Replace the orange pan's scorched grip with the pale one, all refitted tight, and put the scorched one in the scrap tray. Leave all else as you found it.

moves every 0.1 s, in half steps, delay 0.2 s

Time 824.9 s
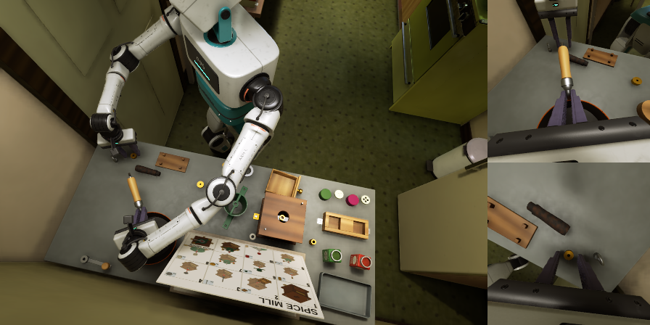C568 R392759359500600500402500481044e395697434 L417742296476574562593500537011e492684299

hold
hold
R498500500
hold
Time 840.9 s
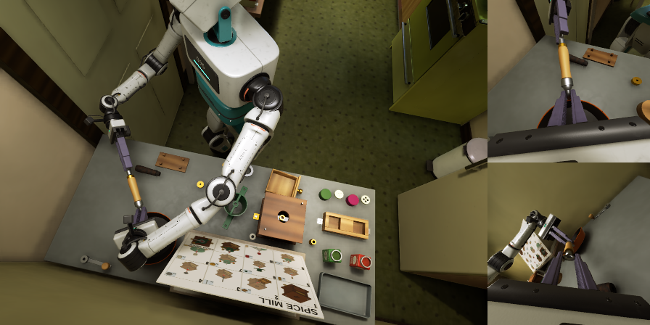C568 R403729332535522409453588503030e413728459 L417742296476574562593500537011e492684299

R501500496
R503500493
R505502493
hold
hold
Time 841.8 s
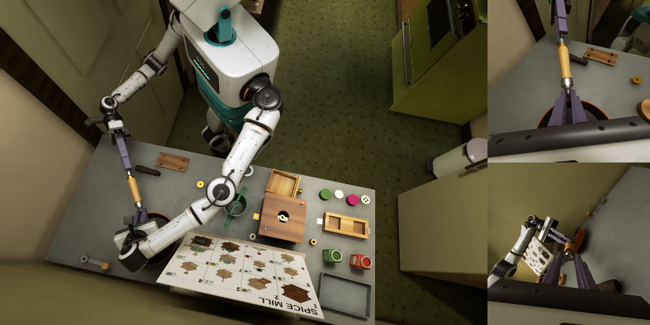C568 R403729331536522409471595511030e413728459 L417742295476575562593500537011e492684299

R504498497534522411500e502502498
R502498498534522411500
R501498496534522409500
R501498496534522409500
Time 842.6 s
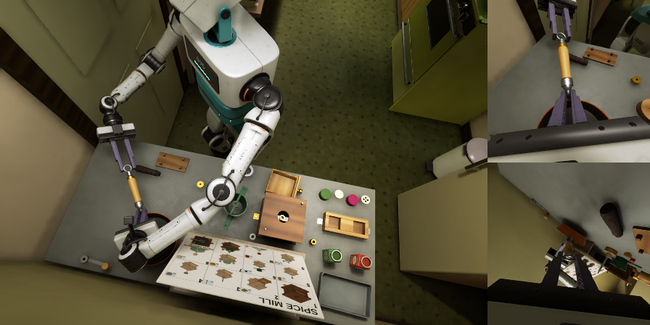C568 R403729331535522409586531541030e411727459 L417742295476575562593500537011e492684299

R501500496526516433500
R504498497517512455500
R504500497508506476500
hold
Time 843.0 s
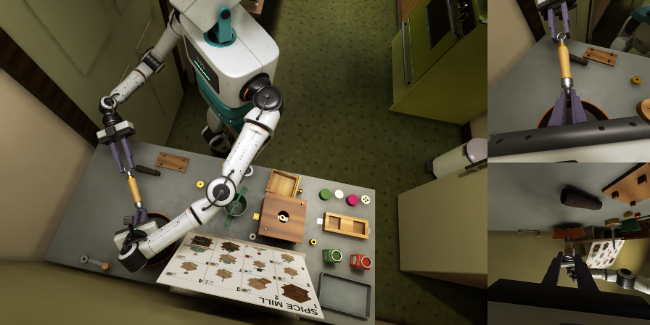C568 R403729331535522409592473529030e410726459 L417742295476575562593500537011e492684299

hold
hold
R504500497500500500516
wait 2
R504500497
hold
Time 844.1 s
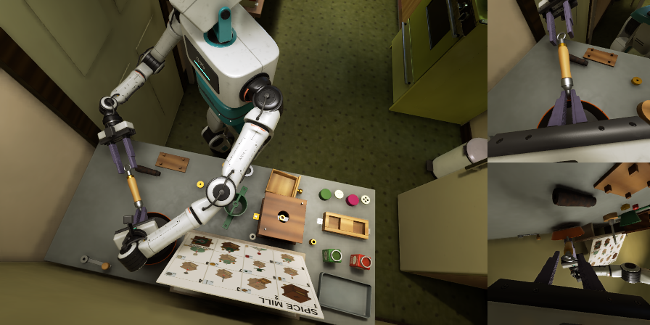C568 R403729330536522409591468528046e410726459 L417742296476575562593500537011e492684299

R500498502461476599500
R500500500461476599500e507506495
R500500500461476599500
R502500502461476599500
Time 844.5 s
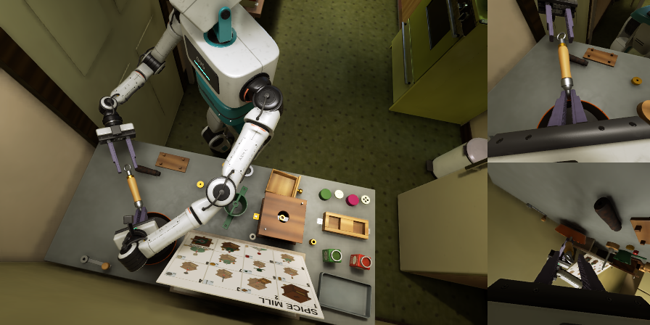C568 R403729330536522409587528541046e411727459 L417742296476574562593500537011e492684299

R500498502459478600500
R500500500459478600500
R500500500461476599500
R500498500461476599500e507502493
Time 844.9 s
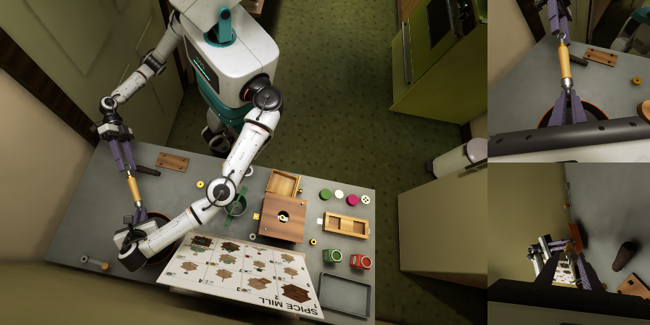C568 R403729330535521409524592531046e412728458 L417742296476574562593500537011e493684299

R500498502461476599500
R500500502461476597500
R500500500461476597500
R500500500459476600500
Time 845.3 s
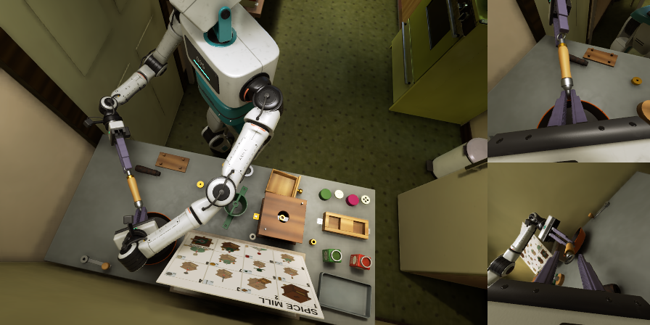C568 R403729330536522409449586501046e413728458 L417742296476574562593500537011e492684299

R500498502459476600500
R500498502461476599500
R500500500461476599500e506504497
R500500500461476599500
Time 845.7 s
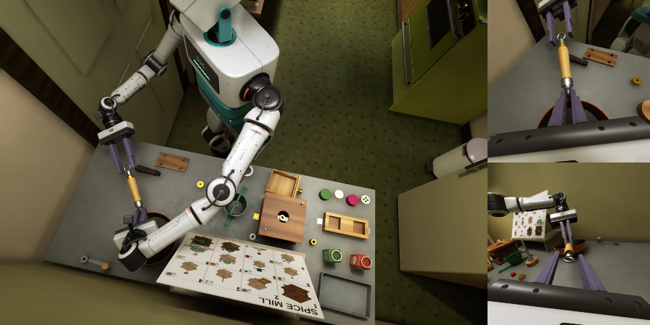C568 R403729330536521409408525470046e413728457 L417742296476574562593500537011e492684299

R502500500461476599500
R502498502459476600500
R500500502459476598500
R498500502467480584500
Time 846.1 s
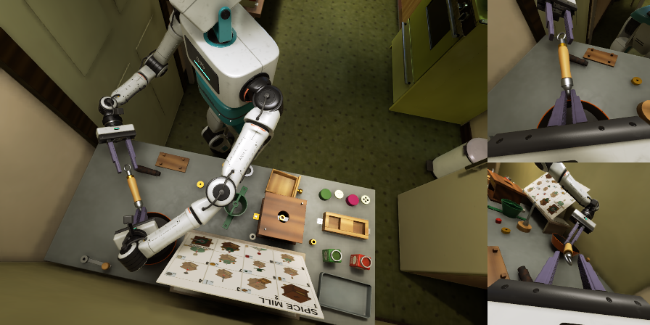C568 R403729330536522409426447458046e414728457 L417742296476574562593500537011e492684299

R499502506477486558500
R499500506487492532500
R499500504496498513500
hold
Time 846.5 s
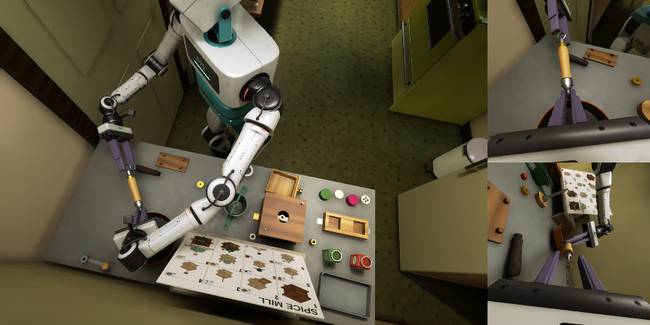C568 R403729331536521409472410468046e414729457 L417742296476574562593500537011e492684299

R500500502500500500500
R500500502500500500460
R500500500500500500460
R502500500500500500460
R502500500500500500460
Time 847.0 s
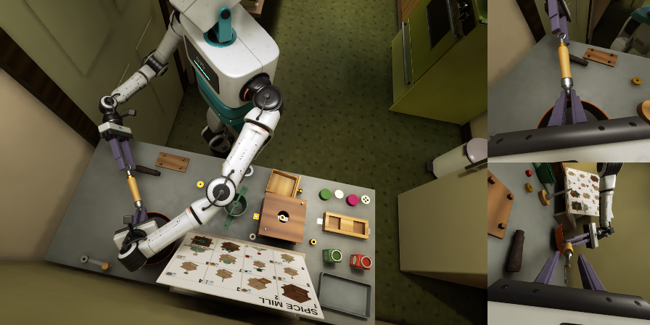C568 R402729331535522409475409468046e414729458 L417742296476574562593500537011e492684299

R500500500500500500479
hold
R500498502508506476500
R500498502524516437500e504504497
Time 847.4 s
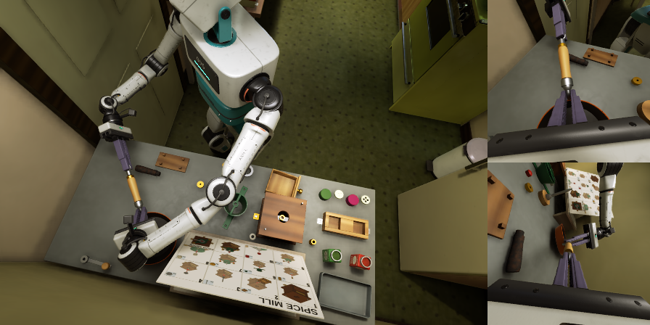C568 R403729331536522409475409468005e414729458 L417742296476575562593500537011e492684299

R500498500534522411500
R500500500537524403500
R500500500539524401500
R500500502539524401500
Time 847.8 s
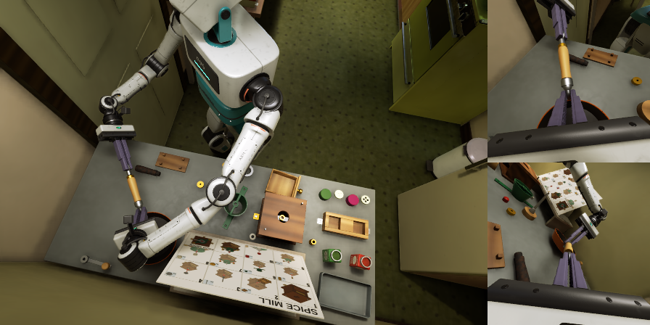C568 R403729331535522409439432460005e414729458 L417742296476574562593500537011e492684299

R500500502539524401500
R500500502539524401500
R500498500539524401500e502500498
R500498502539524401500
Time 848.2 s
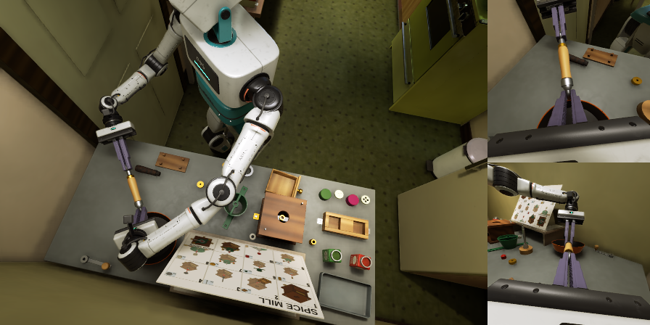C568 R403729331535522409407516468005e413728458 L417742296476575562593500537011e492684299

R500500502539524401500
R500500502539524401500
R500498502539524401500
R502498502539524401500
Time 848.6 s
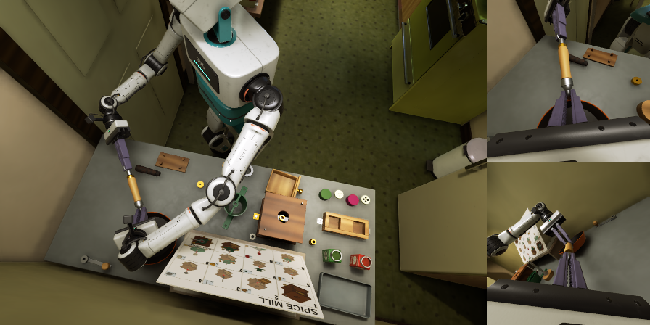C568 R402729331535522409442582497005e413728458 L417742296476575562593500537011e492684299

R500498502539524401500e500500500
R500498502539524401500
R500498502539524401500
R500498502539524401500
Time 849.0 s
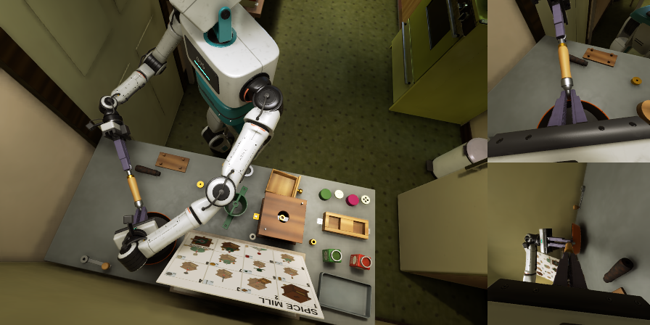C568 R403729331535522409506596526005e412728459 L417742296476574562593500536011e492684299

R500498500539524401500
R500498500539524401500
R500500502539524401500
R500500502539524401500e500500502
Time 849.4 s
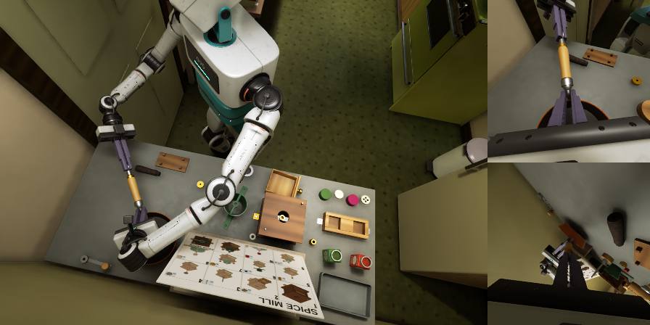C568 R403729331535522409579546542005e411727460 L417742296476574562593500537011e492684299

R500500502533520416500
R500500500523514442500
R500500500513508466500
hold
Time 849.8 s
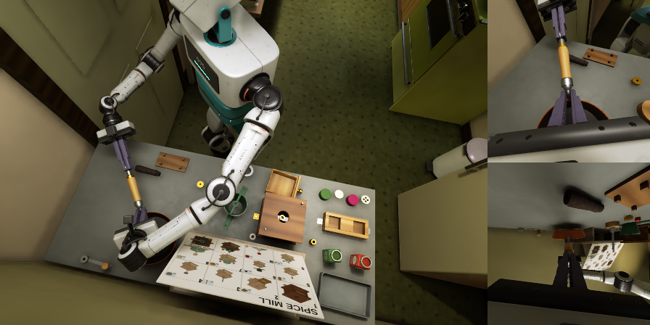C568 R403729331535522409593481532005e410726460 L417742296476574562593500537011e492684299

R502498500
hold
hold
hold
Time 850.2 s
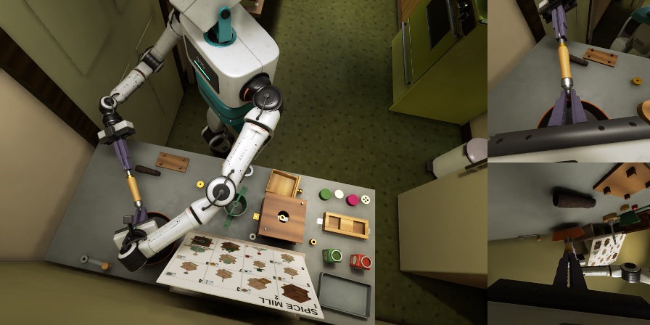C568 R403729331536522409590466527005e410726460 L417742296476574562593500537011e492684299

R500500500500500500540
R500500500500500500540
R500500500498500500540
R502500500498500500540
R502498500500500500540
R500498502500500500524
hold
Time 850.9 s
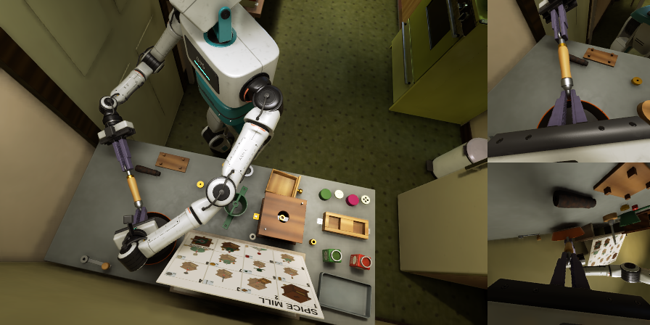C568 R403729331536521409590466527022e410726460 L417742296476574562593500537011e492684299

R500500500
R502500500497498507500
R502500500484490541500
R500500500470482580500
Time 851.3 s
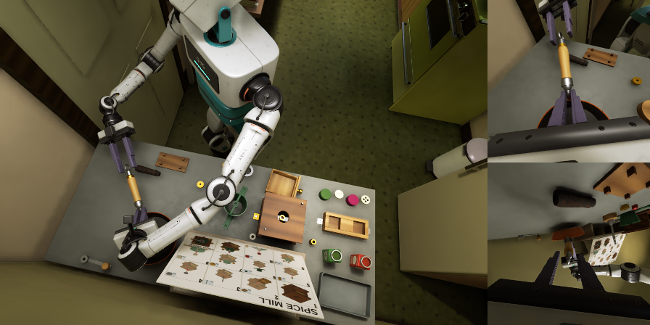C568 R403729331536521409590466527045e410726460 L417742296476574562593500537011e492684299

R500500500463478597500
R500500502461476599500
R500500502459476600500
R500498500459476598500e509508494
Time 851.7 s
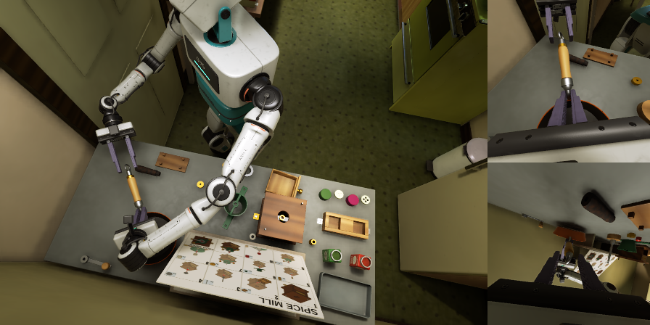C568 R403729331535522409592508538046e410726460 L417742296476574562593500537011e492684299

R500498500461476597500
R502500500461476599500
R500498500461478599500
R500498500461478599500
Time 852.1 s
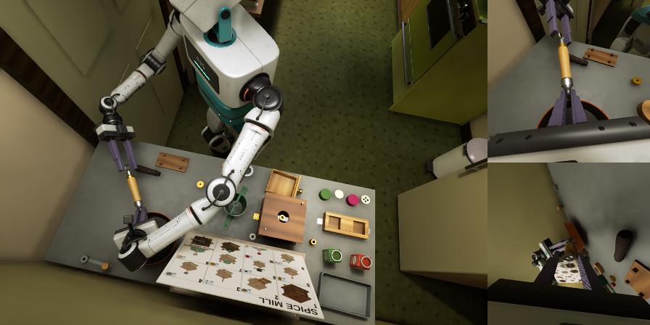C568 R403729331536521409542583536046e412727459 L417742296476574562593500537011e492684299

R500500502459476600500
R500500502459476600500e509506494
R500500500461476599500
R502500500461476599500
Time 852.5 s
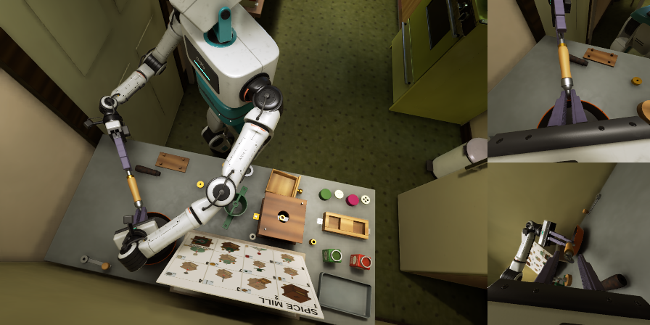C568 R403729331536522409467594509046e412728459 L417742296476574562593500537011e492684299

R500500500461476599500
R500498500461476599500
R500498500461476599500
R502500502461476597500e508506497
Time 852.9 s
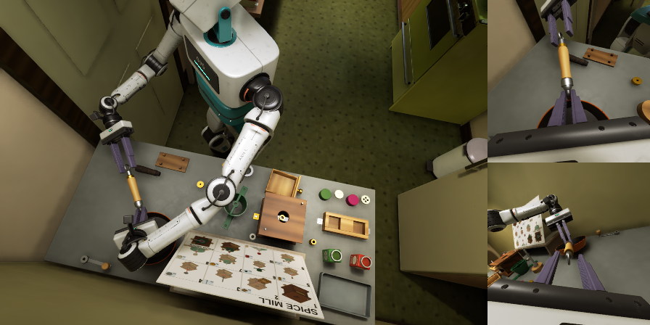C568 R403729331535522409413543476046e413728458 L417742296476574562593500537011e492684299

R502500502459476598500
R500500500459476600500
R498500500461476599500
R500498500463478595500
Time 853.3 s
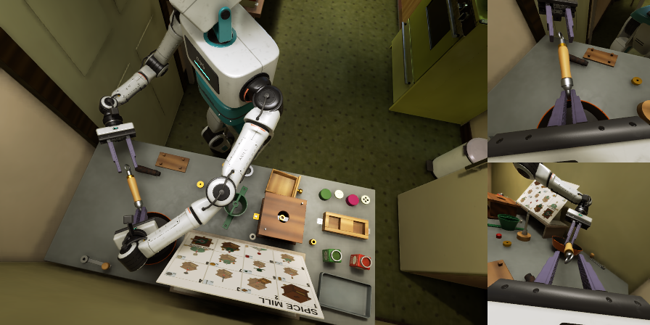C568 R403729331536521409416465459046e414729458 L417742296476574562593500537011e492684299

R500498502471484574500
R500500502483490545500
R500500500491494522500
hold
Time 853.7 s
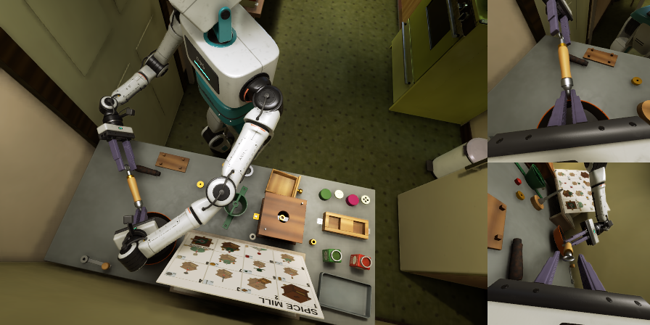C568 R403729331535521409465413466046e414729458 L417742296476574562593500537011e492684299

hold
R500500502500500500460
R500500502500500500460
R500500502500500500460
hold
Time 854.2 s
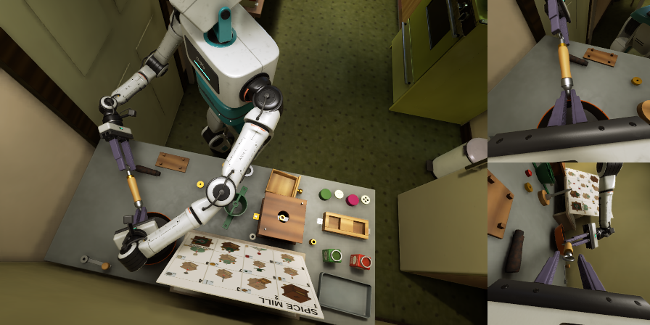C568 R403729331536521409475408469046e414729457 L417742296476574562593500537011e492684299

R502500500500500500466
hold
R502500500503502493500
R500500500518510459500
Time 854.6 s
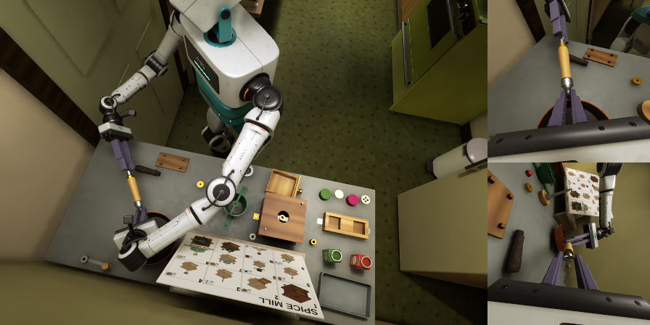C568 R403729331536521409475408469030e414729458 L417742296476574562593500537011e492684299

R500500500532518420500e502500498
R500500500539522404500
R502500500539524403500
R502500500539524401500
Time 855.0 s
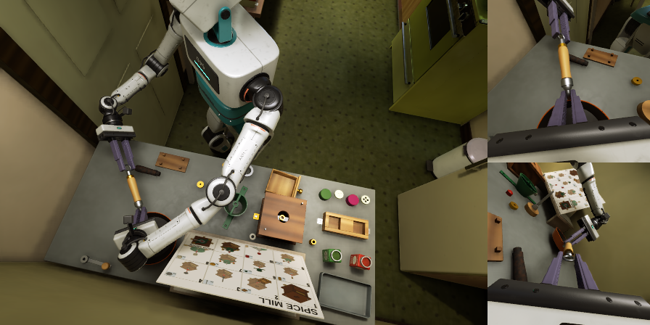C568 R402729331536521409438432460030e414729458 L417742296476574562593500537011e492684299

R502500500539524401500e500500498
R500498500539522401500
R502498500539522401500
R502500502539522401500
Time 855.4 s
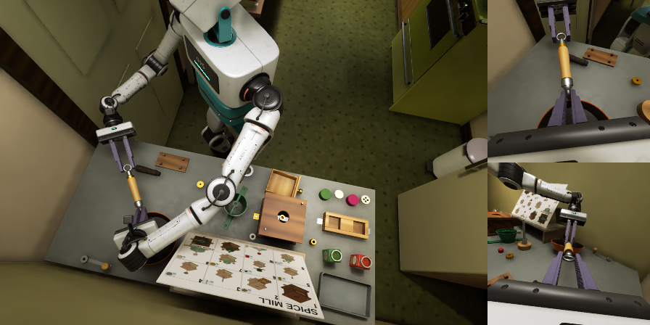C568 R403729331535521409406506465030e414729458 L417742296476574562593500537011e492684299

R502500502539524401500e500500500
R502498502538522399500
R500498500538522399500
R500498500539522401500
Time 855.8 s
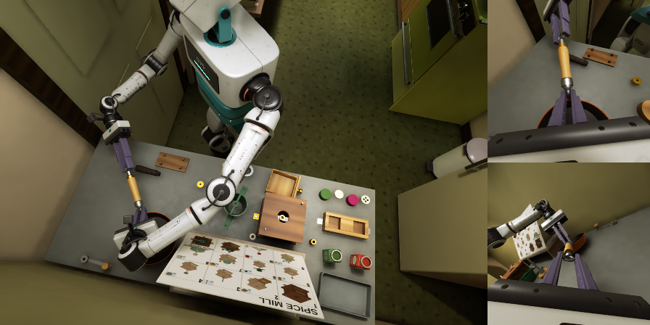C568 R403729331535522409428569489030e413728458 L417742296476575562593500537011e492684299

R502498502539522401500
R502498502539524401500e502502500
R502498502537524401500
R500498500537524401500
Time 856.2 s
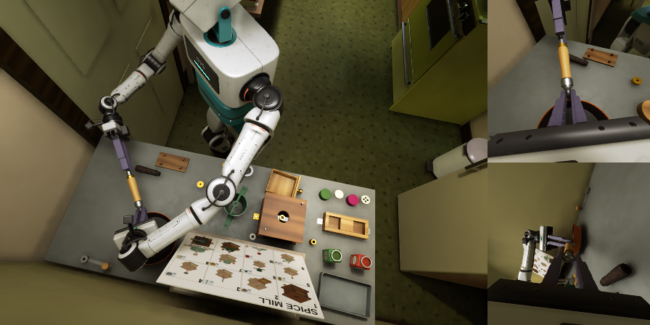C568 R403729331535522409506596526030e412727459 L417742296476575562593500537011e492684299

R500498500538524399500
R500498500539524401500
R500498502537524401500
R500498502537524401500
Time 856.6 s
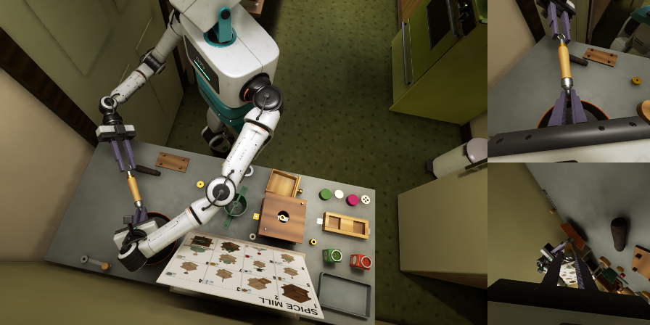C568 R403729331536522409573554542030e411727459 L417742296476574562593500537011e492684299

R500498500537524405500
R500498500529518426500
R500500500517512455500e504504499
R500500500509506478500
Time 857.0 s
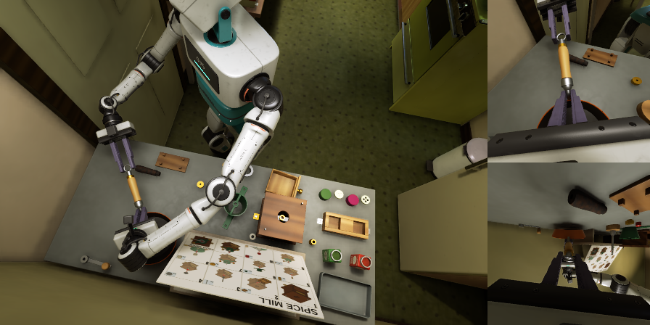C568 R403729331536522409593481532030e410726460 L417742296476574562593500537011e492684299

hold
hold
R500500500498500500516
hold
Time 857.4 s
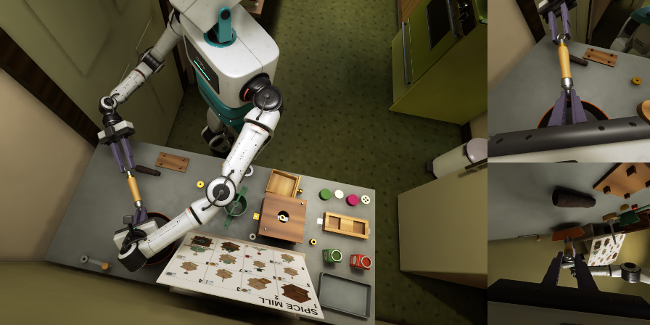C568 R403729331536522409590465527030e410726460 L417742296476574562593500537011e492684299

hold
hold
R502500502497500509500
R502500502485490543500
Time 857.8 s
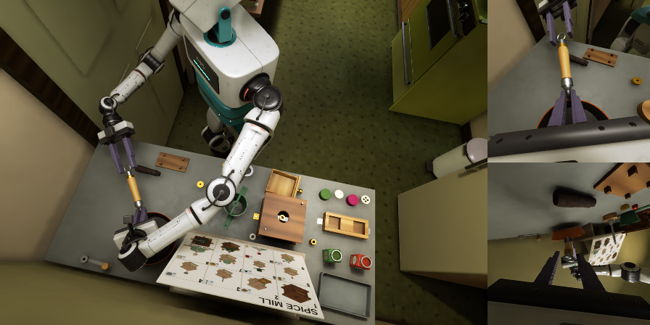C568 R403729331536521409590466527046e410726460 L417742296476574562593500537011e492684299

R500500500470480578500
R500498500463478595500
R500498500459478600500
R500500502459476600500
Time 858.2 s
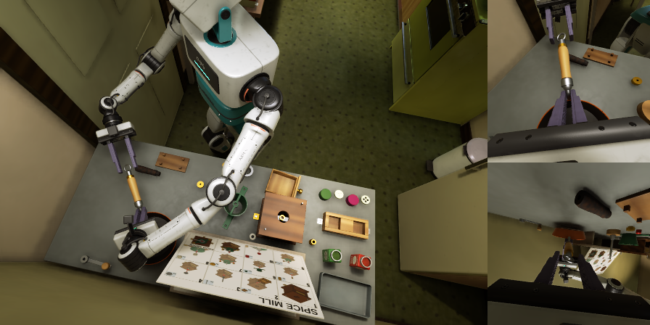C568 R403729331536522409592508538046e410726459 L417742296476574562593500537011e492684299

R500500500461476599500
R500500500461478599500e509506494
R500498500461476599500
R500500502461476599500
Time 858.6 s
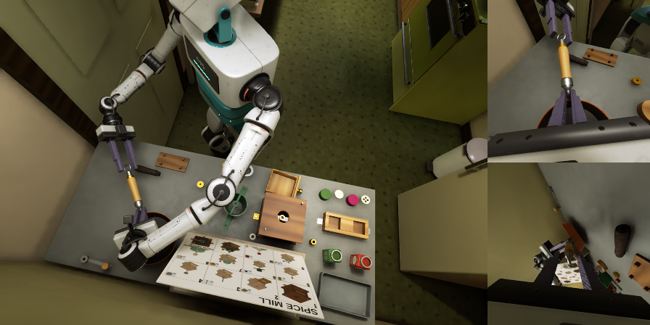C568 R403729331535522409550578538046e411727459 L417742296476574562593500537011e492684299

R500500500461476599500
R500500500461476599500
R500498500459476600500
R500498502459476598500
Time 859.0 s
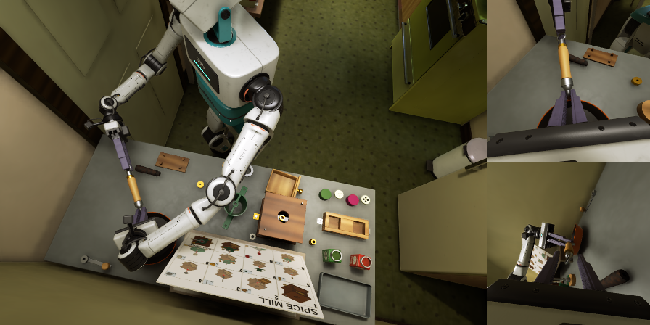C568 R403729331536522409485597518046e412728458 L417742296476574562593500537011e492684299

R502500502461476597500e510506496
R502500500461476599500
R502498500461476599500
R500500502461476599500
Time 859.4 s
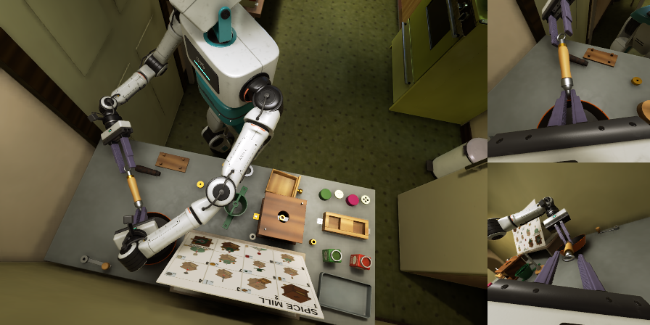C568 R403729331536522409417553480046e413728458 L417742296476574562593500537011e492684299

R500500502459476600500
R500500500459476600500
R500500500461476597500
R500500500461476597500
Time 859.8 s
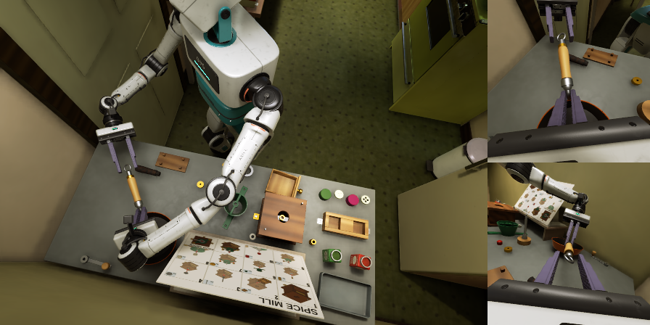C568 R403729331536522409412474460046e414728458 L417742296476574562593500537011e492684299

R500498502463478595500e506504497
R500498502471484574500
R500500500481490546500
R500498500491494522500
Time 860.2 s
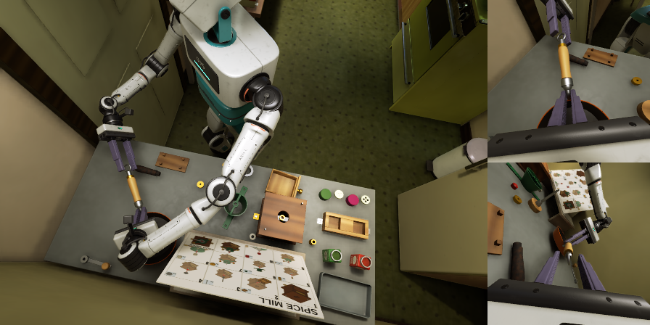C568 R403729331535522409461415464046e414729457 L417742296476574562593500537011e492684299

hold
hold
R500500500500500500460
R500500500500500500460
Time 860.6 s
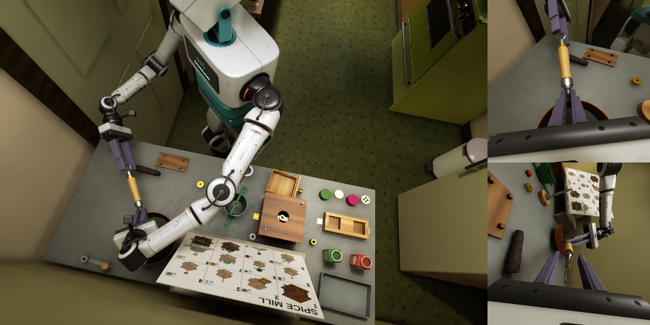C568 R403729331536522409475409468046e414729457 L417742296476574562593500537011e492684299

R500500500500500500460
R502500500500500500464
hold
hold
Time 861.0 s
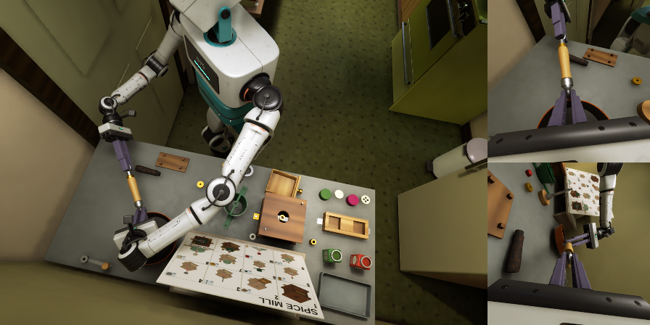C568 R403729331536522409475409468005e414729457 L417742296476574562593500537011e492684299

R500498502503502493500
R500498502515510457500
R500500500530520420500
R500500500537522405500
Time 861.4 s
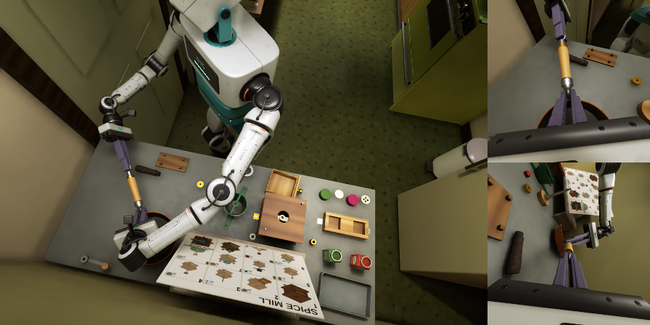C568 R403729331535522409469411466005e414729457 L417742296476574562593500537011e492684299

R500498500539524401500e500500500
R500500502539524401500
R502500502539524401500
R500500502539524401500
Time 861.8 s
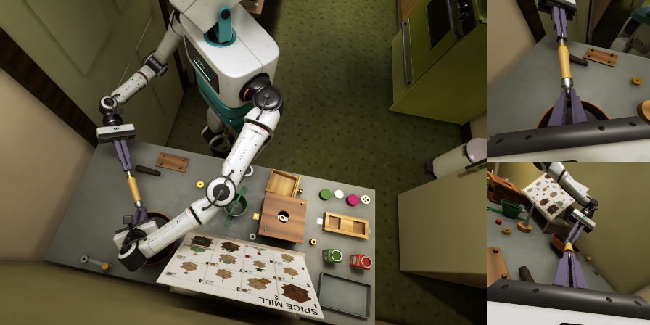C568 R403729331535522409415466459005e414729457 L417742296476574562593500537011e492684299

R500498500539524401500e500500500
R500498500539524401500
R500498502539524401500
R500500502539524401500
